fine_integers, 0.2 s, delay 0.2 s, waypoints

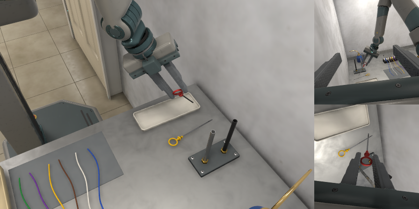R 364 -588 183, 46 -22 -86, 79 -35 51, 28. L 427 -107 521, -22 -97 -9, -97 22 4, 128. Camera 60 -1010 727, 32 56 -76, 87 -49 1
36376,-58833,18327,22327,14471,3771,2848,42746,-10651,52140,11223,-13473,9735,12800

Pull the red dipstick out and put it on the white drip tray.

34535,-55653,14423,23872,11835,7312,0,42820,-10639,52135,11214,-13467,9751,12800
